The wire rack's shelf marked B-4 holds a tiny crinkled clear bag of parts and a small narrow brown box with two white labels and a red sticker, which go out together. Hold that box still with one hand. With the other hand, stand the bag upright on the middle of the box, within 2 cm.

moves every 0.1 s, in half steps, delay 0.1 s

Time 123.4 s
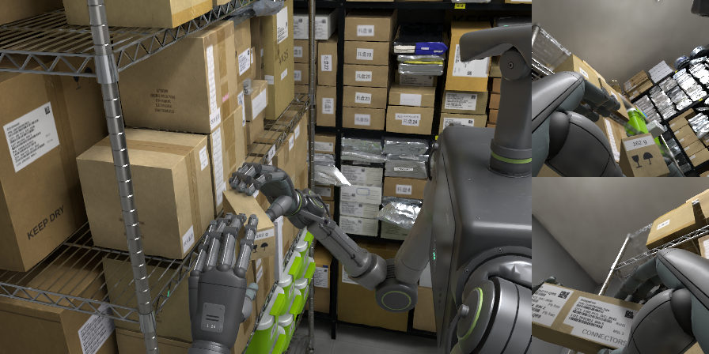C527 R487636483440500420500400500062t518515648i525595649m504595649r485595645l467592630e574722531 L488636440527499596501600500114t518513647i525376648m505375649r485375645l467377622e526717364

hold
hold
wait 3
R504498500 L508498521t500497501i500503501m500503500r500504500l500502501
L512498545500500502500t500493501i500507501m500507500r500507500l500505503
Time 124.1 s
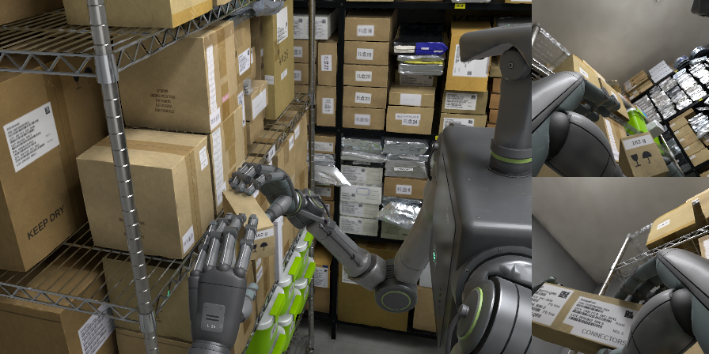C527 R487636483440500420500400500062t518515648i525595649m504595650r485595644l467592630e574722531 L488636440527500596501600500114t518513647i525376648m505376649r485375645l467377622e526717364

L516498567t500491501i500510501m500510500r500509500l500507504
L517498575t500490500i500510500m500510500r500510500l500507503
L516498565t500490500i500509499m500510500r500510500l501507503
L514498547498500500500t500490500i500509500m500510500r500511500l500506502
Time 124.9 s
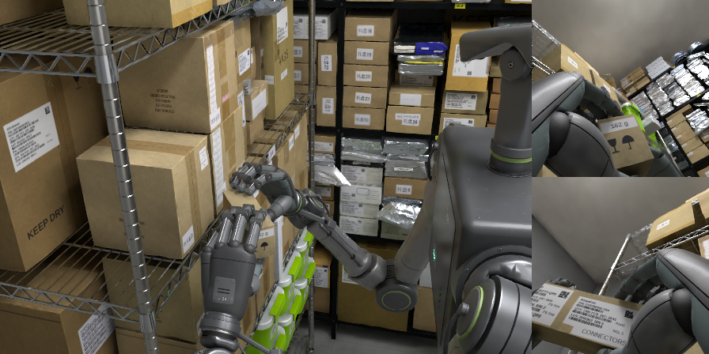C527 R487636483440500420500400500062t518515648i525595649m504595649r485595644l467592630e574722531 L491636456527500596500600500068t518488648i525402649m505402649r485401645l468400632e530719386

Lt500504500i500504500m500505500r500505500l500504498
Lt500496500i500503500m500501500r500505500l500503499
Lt500488499i500506499m500502499
Lt501480498i500506499m500502499r500502500
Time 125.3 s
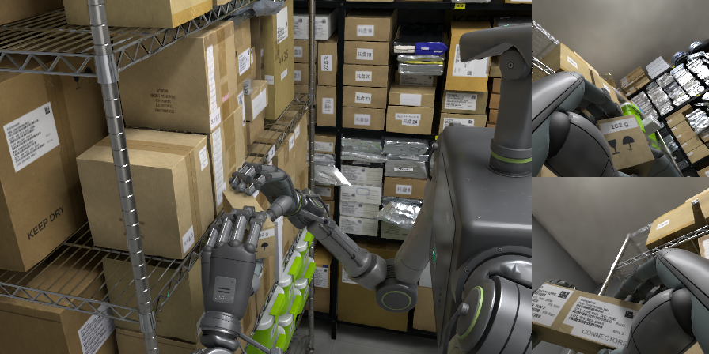C527 R487636484440500420500400500062t518515648i525595649m504595650r485595644l467592630e574722531 L491636456527500596500600500065t518488648i525406649m505405649r485406645l467406630e530719386

Li500506499m500503499
Lt501480497i500509499m500506499l500502500
Lt501481498i500510499l500503500
hold
L504496500t500482498
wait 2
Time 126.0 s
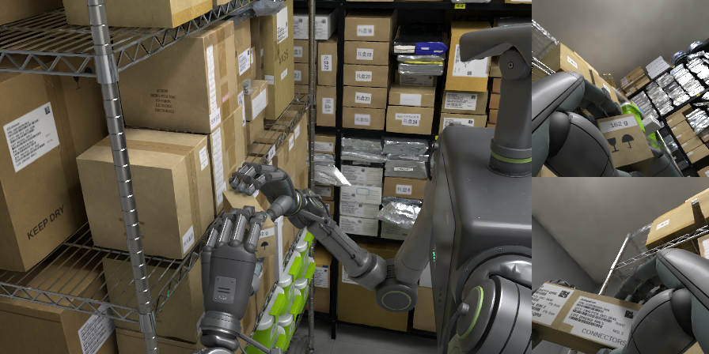C527 R487636484440500420500400500062t518515648i525595649m504595650r485595644l467592630e574722531 L491636456527500596500600500062t518485648i525405649m505405649r485406645l467409630e530719386

hold
Rt499514498i500493499m501496499r501498500
Rt500505500i500498500m500499500r500499500
Rt500499500i500501500m500501500r500501500
Rl500501500
Ri500501500m500501500r500501500l500502500
Rt500499500i500501500m500501500r500502500
Rt500497500i500503500m500503500r500503500l500504500
Rt500494500i500506500m500507500r500507500l500508500
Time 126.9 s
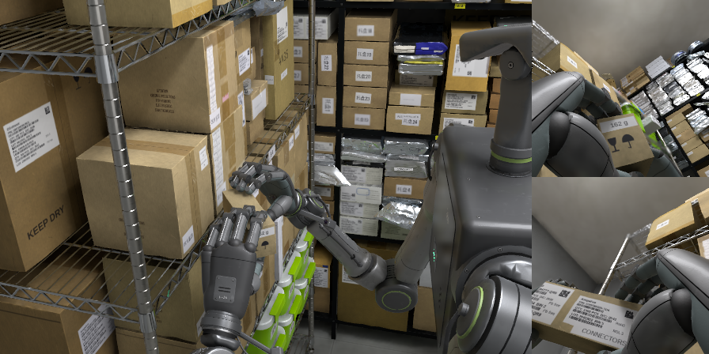C527 R487636484440500420500400500067t519512648i525597649m504597650r485597644l467594630e574722531 L491635456527501596500600499062t519485648i525405649m505405649r485406645l467409630e530719386

Rt499492500i500509500m500509500r500509500l500514499
Ri500508500m500508500r500509500l500512498
Rr500505500
hold
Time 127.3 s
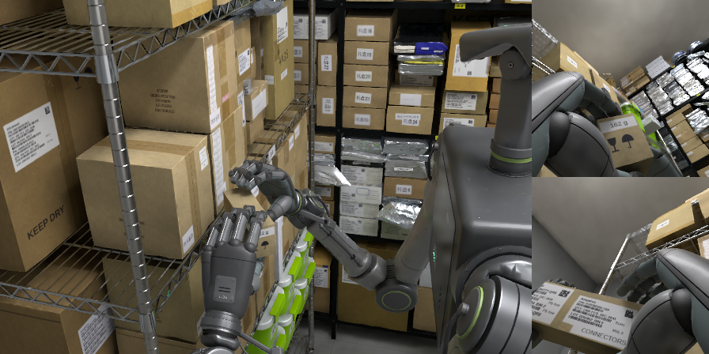C527 R487636484440500420500400500085t518504648i525607649m504607650r485607645l467608629e574722531 L491635456527501596500600499062t519485648i525405649m505405649r485406645l467409630e530719386

R504498500l500501500
R511498509
R518498518
R529498533
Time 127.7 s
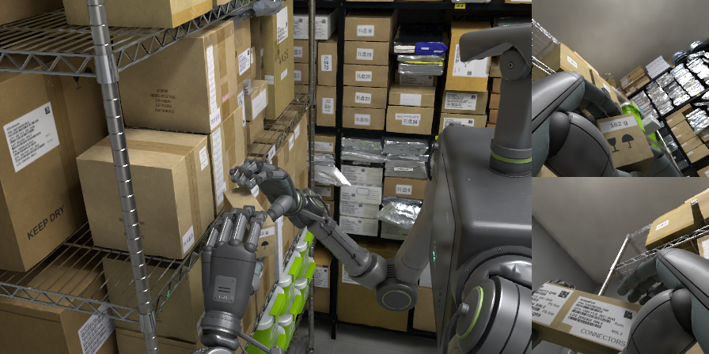C527 R487636484440500420500400500086t518504648i525608649m504608650r485608645l467610628e574722531 L491636456527501596500600499062t519485648i525405649m505405649r485406645l467409630e530719386

R536498541
R534498539
R527498532
hold
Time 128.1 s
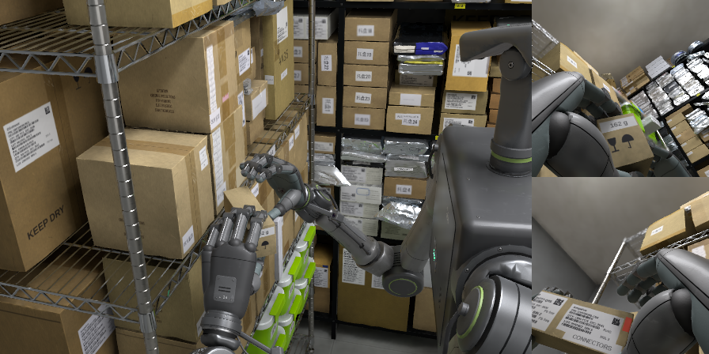C527 R492636491440500420500400500086t518504648i525608649m504608650r485608645l467610628e581720542 L491635456527501596500600499062t519485648i525405649m505405649r485406645l467409630e530719386

Lt498482498r501503499
hold
hold
hold
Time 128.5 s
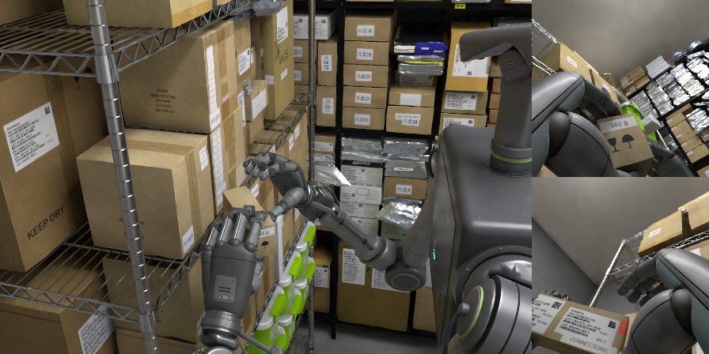C527 R493636492440500420500400500086t518504648i525608649m504608650r485608645l467610628e583719546 L491636456527501596500600499062t518486648i525406649m505405649r486406644l467409630e530719386

hold
Ri500501500m500499499
Rt500496500i498505500m500485496r500492499l500498501
Rt500490500i495511500m501459478r501463488l503477503
Rt500486499i494513499m502452457r502443460l507447490
Rt500488499i495510499m503466447r503455442l509440459
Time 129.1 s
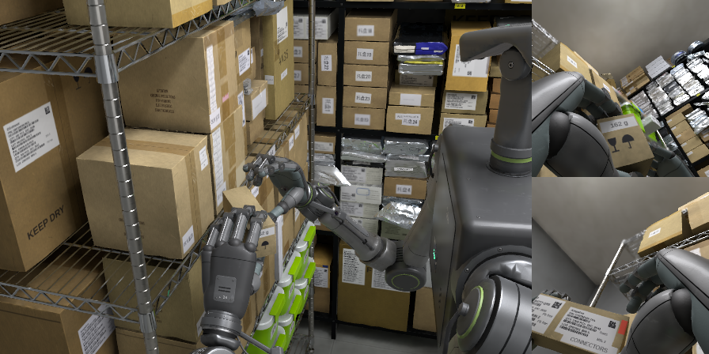C527 R493636492440500420500400500082t517496648i521617649m505575634r486580637l469593632e583719546 L491635456527501596500600499062t518486648i525406649m505405649r486406644l467409630e530719386

Rr502480455l504467444
Rm501497485r501498477l501493457
Rm500499496r500500493
Rr500501496l500501496
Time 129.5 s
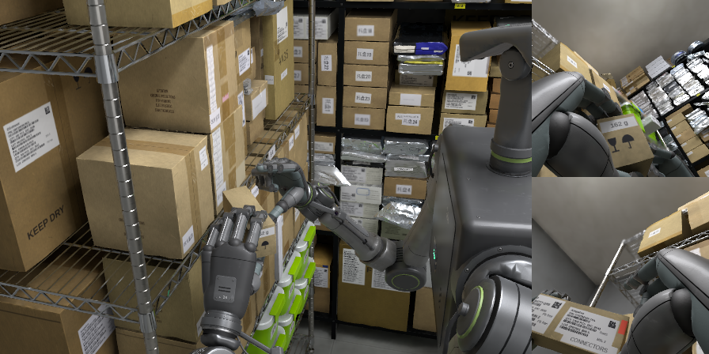C527 R493636492440500420500400500083t518487647i518623648m507552589r488547581l475546574e583719546 L491635456527501596500600499062t518486648i525406649m505405649r486406644l467409630e530719386

R500498504498502498500t500507501i500496501l500500499
R499494516495506494500t500511501i500493501l500500499 L502498498500500502500
R495490535489512491500t500512501i500491501 L502498498500500504500
R491484555483520488500t500511500i500493499
